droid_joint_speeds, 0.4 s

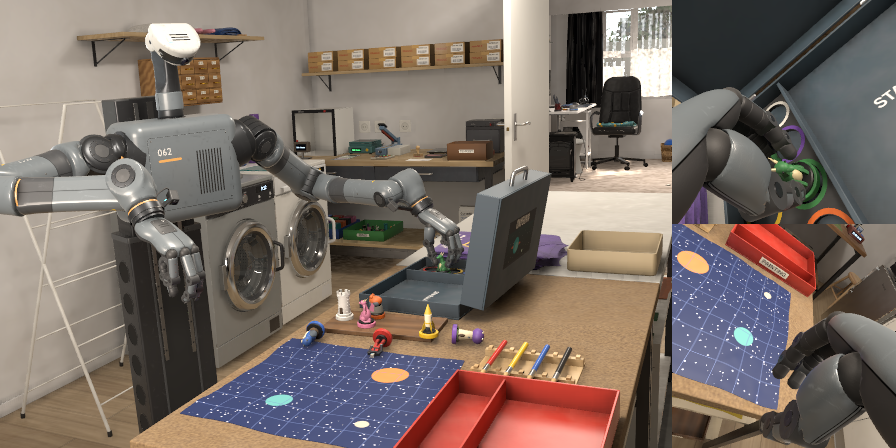R joints 31 83 -34 126 58 -62 45, 562 -297 182, 1 -1 -100, 99 16 0, 34, tips 17 21 124, 26 72 125, 6 72 125, -13 40 67. L joints -27 52 16 116 40 -59 27, 431 509 56, 0 1 -100, -95 -33 0, 21, tips 17 -28 124, 25 -65 125, 6 -65 124, -13 -42 57. Torso joints 638. Base. Camera 1761 -885 546, -77 61 -19, 63 78 -5

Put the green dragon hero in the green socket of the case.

[0.00, 0.00, 0.00, 0.00, 0.00, 0.00, 0.00, 0.64, 0.000, 0.000, 0.000, 0.000, 0.000, 0.000, 0.000, 0.000, 0.000, 0.000, 0.000, 0.000, 0.02, 0.00, -0.02, -0.04, 0.00, 0.02, -0.01, 0.93, 0.000, 0.000, 0.000, 0.000, 0.000, 0.000, 0.000, 0.000, 0.000, 0.000, 0.000, 0.000, 0.000, 0.000, 0.000, 0.000]
